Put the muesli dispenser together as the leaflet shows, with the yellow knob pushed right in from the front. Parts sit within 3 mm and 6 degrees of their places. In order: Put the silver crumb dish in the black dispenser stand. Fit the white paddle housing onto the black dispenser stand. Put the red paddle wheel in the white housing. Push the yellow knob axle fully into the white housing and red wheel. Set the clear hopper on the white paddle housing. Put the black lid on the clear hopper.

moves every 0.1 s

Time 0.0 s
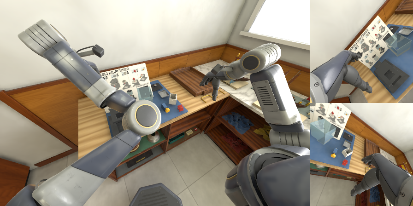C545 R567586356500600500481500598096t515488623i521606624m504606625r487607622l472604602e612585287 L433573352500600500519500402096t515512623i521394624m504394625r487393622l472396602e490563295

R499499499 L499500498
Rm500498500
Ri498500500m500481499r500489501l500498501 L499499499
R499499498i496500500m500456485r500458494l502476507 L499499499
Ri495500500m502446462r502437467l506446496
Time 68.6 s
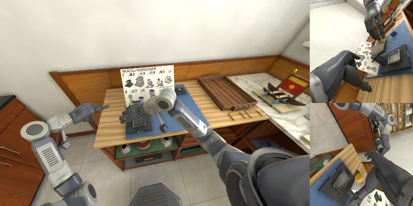C545 R476616335485587546404499471096t513467610i522628608m504626611r486615613l472599603e565618303 L426613341522576561430556455069t515510624i515397625m506456574r490460566l479461559e431634254

Rt501495495r502529489
Rr501508495l500513488
Rt501504504i500496504m500495504r500496504l501500501
R503498500r500496504l501498503
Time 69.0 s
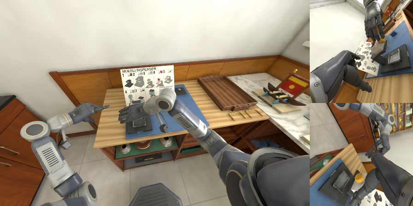C545 R477616335485587546404499471096t515466609i521627609m504627611r487627608l470622587e565618303 L426613341522576561430556455069t515510624i515397625m506456574r490460566l479461559e431634254

R508494503500501500500t500504504i500496504m500495504r500495504l501497504
R518487511498502499500t500503502i500499500m499500500l501498502
R527481520495504499500t500505503i500497502m500498501
R535477529491507498500t500501501i500498502
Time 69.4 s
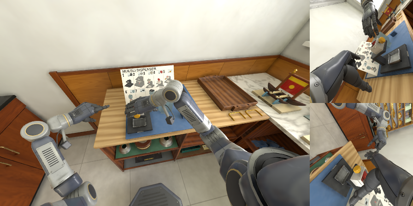C545 R485610342488590542403498476096t515471613i521624612m504624613r488624610l471620590e567615306 L426613341522576561430556455069t515510624i515397625m506456574r490460566l479461559e431634254

R539476535488509497500t500503501i500498501
R539478540485511497500t500511506i500494503m500496502
R537482544483513497500t500501501i500498501m500500501e508468520
R534492547483513498500t500506503i500496502m500498500e505470518
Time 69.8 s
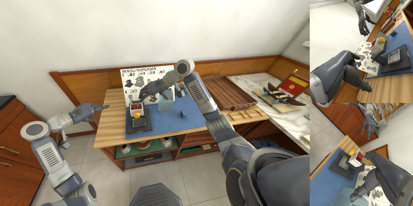C545 R502601359498598521400499493096t515476616i521620614m504622615r488624610l471620589e571603314 L426613341522576561430556455069t515510624i515397625m506456574r490460566l479461559e431634254

R531502549484513499500t500512505i500493503m500497501
R529514549486511499500t500494497i500503499m500501500
R527522547489508499500
R525524541494505500500t500489494m500503499
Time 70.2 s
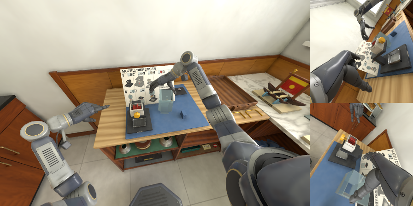C546 R514608380500600501400500508096t515472614i521622614m504622615r488624610l471620589e570593319 L426613341522576561430556455069t515510624i515397625m506456574r490460566l479461559e431634254

R522522532498503500500i500502499
R514515519
R507507509
R503503503
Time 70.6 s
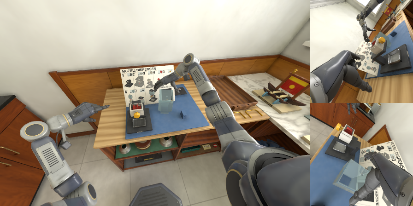C546 R520614387500600500400500509096t515470613i521622613m504623614r488624610l471620589e569590321 L426613341522576561430556455069t515510624i515397625m506456574r490460566l479461559e431634254

hold
hold
hold
R500502499t500506504i500491506m500492506r500492506l501494506
R501505500t500511507i500488508m500488508r500488508l501491508
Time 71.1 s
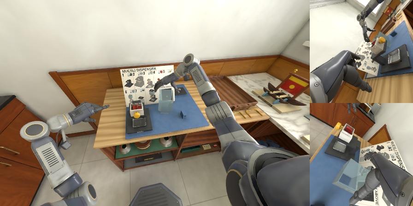C546 R520614388500600501400500509096t515472614i521621615m504622616r488622612l471618591e569590321 L426613341522576561430556455069t515510624i515397625m506456574r490460566l479461559e431634254

R501511500499499500500t500510506i500488508m500488508r500488508l501490509
R500517500t500507504i500489507m500488506r500488506l500489508
R500519499i500488505m500488504r500489504l500490507
R500517499t500505503i500487503m500488502r500489502l500490506
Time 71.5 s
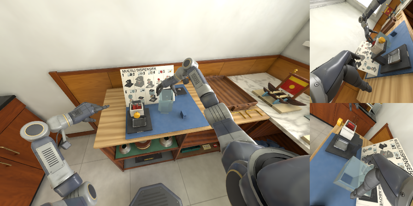C546 R520620388500600500400500509096t515482620i521607624m504607624r488608620l472606601e568592320 L426613341522576561430556455069t515510624i515397625m506456574r490460566l479461559e431634254

R500511499t500506503i500497501m500494500
R501507498500500499500t500501500i500505499m500496500r500495500
Rt501508503i500501500m500501500
Rt501510503i500494502m500499500r500499500
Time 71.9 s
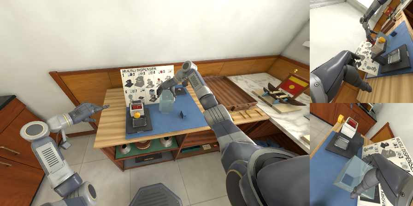C545 R520624388500600500400500509096t514483621i521604625m504600625r488599621l472598606e568594320 L426613341522576561430556455069t515510624i515397625m506456574r490460566l479461559e431634254

R501502499t501514504i500490502m500496500l500497501
Rt501513504i500489503m500494500r500498501
Rt501513504r500497501
Rt501514504m500494500
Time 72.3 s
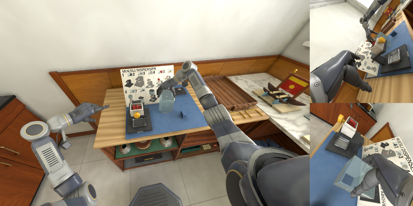C545 R520624389500600500400500508096t514484622i521603625m504599625r487599622l472595607e568594320 L426613341522576561430556455069t515510624i515397625m506456574r490460566l479461559e431634254

hold
R501500498t501517505i500490502m500496500r500499500
R500496498
R499485498500502500500
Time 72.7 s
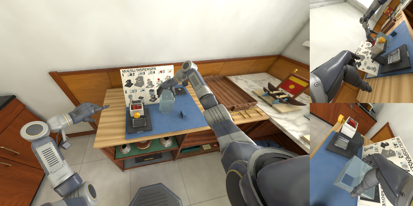C545 R520623388501600500400501509096t515484622i521600626m504599625r487599622l472595607e568593320 L426613341522576561430556455069t515510624i515397625m506456574r490460566l479461559e431634254

R496470497501505500500t500518505m500494501r500498500e505490503
R492455495502511499500i500490502
R487445492501517498500t499519504m500492500r500497500
R481441488501521498500t499520505i500489502r500496501
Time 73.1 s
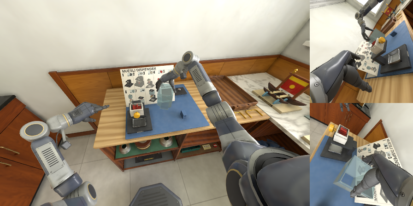C546 R517607387502600501403502524096t515485622i521600626m504599626r487599621l472595607e570589321 L426613341522576561430556455069t515510624i515397625m506456574r490460566l479461559e431634254

R475442486501524497500t499521505i500489502
R471445485501527497500t499522505i500488502m500492500
R468447484501528497500t499524505e484468512
R464450482500529497500t498525505i500488502r501497500e478463512
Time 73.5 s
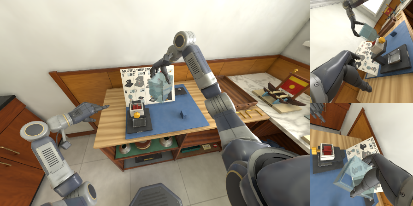C546 R505583381507600501419505559096t515485622i521599626m504599625r487599622l472595607e566579325 L426613341522576561430556455069t515510624i515397625m506456574r490460566l479461559e431634254

R461455480500529497500e469461511
R456463478499528497500e459463508
R451472477499528497500e450464504
R447488477499527497500i500486503m500491500r500495501e447473499
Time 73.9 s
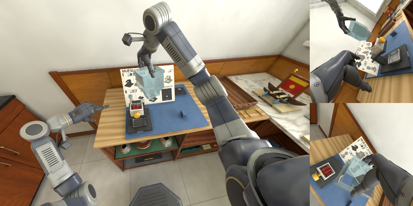C546 R489568373511599497447509584096t514486622i521600626m504599625r488599622l472595607e549562328 L426613341522576561430556455069t515510624i515397625m506456574r490460566l479461559e431634254

R448502477499524497500
R455514480499520498500
R465519485500515499500
R479516491500509500500
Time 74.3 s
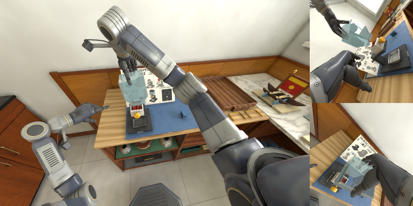C545 R467572364513599491480511597096t514486622i521600626m504599625r488599622l472595607e530560326 L426614341522576561430556455069t515510624i515397625m506456574r490460566l479461559e432634253

R492509495500504500500
R499503498500502500500
R501500498
hold
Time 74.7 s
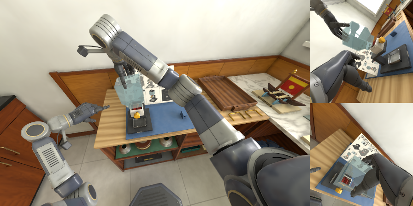C546 R464575363512599490485511598096t514486622i521600626m504599625r488599622l472595607e527561325 L426614341522576561430556455069t515510624i515397625m506456574r490460566l479461559e431634253

hold
R501499499
hold
Rt499523505r500497500
R502499499499500500500
R501499499498500500500
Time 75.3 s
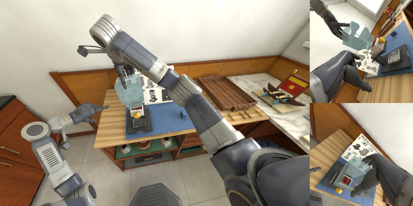C546 R464575363512599490485512598096t514486622i521600626m504599625r488599622l472595607e527561325 L426614341522576561430556455069t515510624i515397625m506456574r490460566l479461559e432634253

R501502500498500500500
R502505499498501500500t500523505r500496501
R503505498
R504503497500500500500
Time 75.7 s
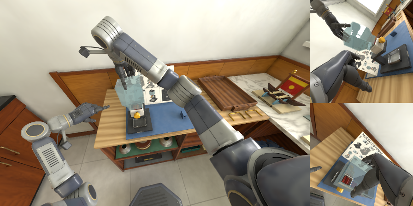C546 R464577363512598487486515598096t514485622i521600626m504598625r487599622l472595607e527562325 L426614341522576561430556455069t515510624i515397625m506456574r490460566l479461559e432634253

R505501496
R506499495501500501500
R506498495502500502500
R507499494503500503500
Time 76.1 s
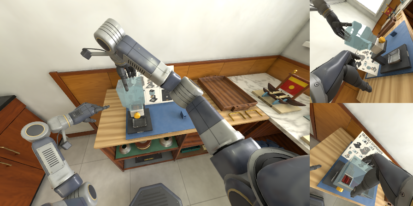C546 R466578361511599489485512598096t515486622i521600626m504599625r487599622l472595607e530564326 L426614341522576561430556455069t515510624i515397625m506456574r490460566l479461559e432634253

R507500493503500503500
R507500493503500504500
R507500493503501504500
R507500493502501503500e511505502
